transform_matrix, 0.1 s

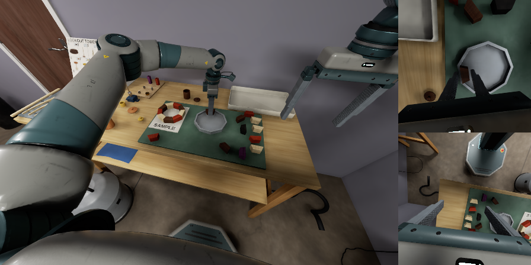R 468 -235 266, 0 0 -100, 0 100 0, 128. L 712 73 45, -1 0 -100, -99 -17 0, 39. Camera 133 15 519, 64 14 -75, 21 -98 0
right matrix: -1.000 0.001 -0.002 0.468 0.001 1.000 0.003 -0.235 0.002 0.003 -1.000 0.266; gripper: 0.128
left matrix: 0.166 -0.986 -0.005 0.712 -0.986 -0.166 0.001 0.073 -0.001 0.005 -1.000 0.045; gripper: 0.039

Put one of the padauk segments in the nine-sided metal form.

right matrix: -1.000 0.001 0.000 0.467 0.001 1.000 0.003 -0.235 0.000 0.003 -1.000 0.266
left matrix: 0.166 -0.986 -0.004 0.711 -0.986 -0.166 0.001 0.073 -0.002 0.004 -1.000 0.059
